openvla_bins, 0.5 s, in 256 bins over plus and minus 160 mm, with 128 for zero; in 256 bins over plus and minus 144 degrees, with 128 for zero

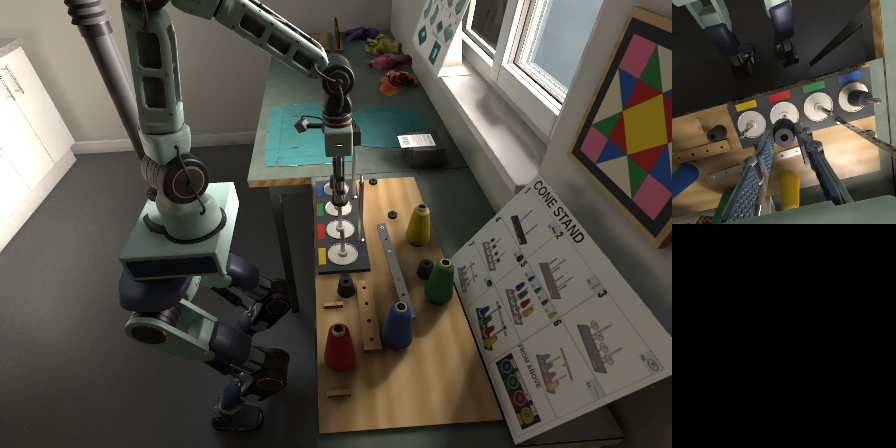R 8 -86 928, 3 74 67, -6 -67 74, 35. Base. Camera 727, -3 -74 -67

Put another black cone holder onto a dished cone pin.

128 142 141 128 128 128 50 128 128 128
